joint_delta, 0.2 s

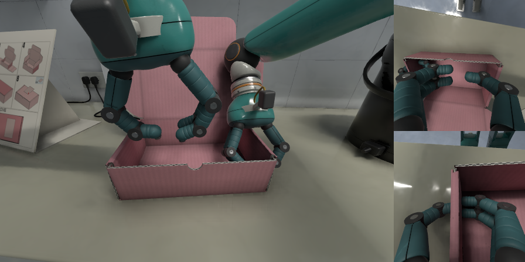R joints 93 30 -101 62 127 -94 -52, 410 -113 17, -59 -9 -80, -10 99 -3, 4, tips 0 -12 128, 12 10 127, -12 10 127. L joints 118 47 -105 119 101 -54 0, 368 35 117, 9 -12 -99, -2 99 -12, 19, tips 0 18 128, 12 -18 129, -12 -19 129. Torso joints 487. Base. Head 0 27. Camera 199 1 214, 89 0 -46, 0 -100 0

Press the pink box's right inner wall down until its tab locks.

R495500498500499501497496t500510498i500486489m500488491 L537432490538342542685496t500499502i500504501m500504501 B500500500
